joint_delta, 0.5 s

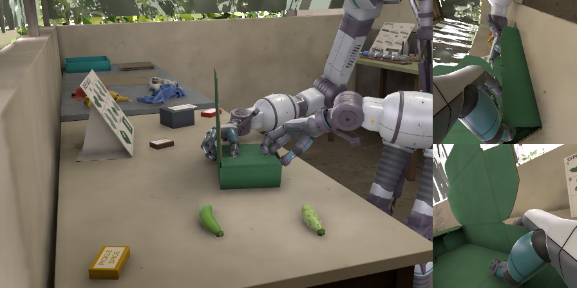R joints 6 25 0 91 101 -33 -32, 617 -257 795, 34 77 -54, 91 -13 39, 42, tips 35 36 151, 29 103 155, 6 94 155. L joints 30 35 -42 109 57 -36 -75, 617 15 856, 70 -19 -69, 14 98 -14, 44, tips 20 -26 154, 30 -96 154, 3 -86 146. Torso joints 546. Base. Camera 1410 1058 1285, -48 -83 -28, -86 51 -3

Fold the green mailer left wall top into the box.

R505504498503494502511511t486486503i501495500m500500500 L517505493496527495493481t502482496i499508499m503502508 T498 B501500500
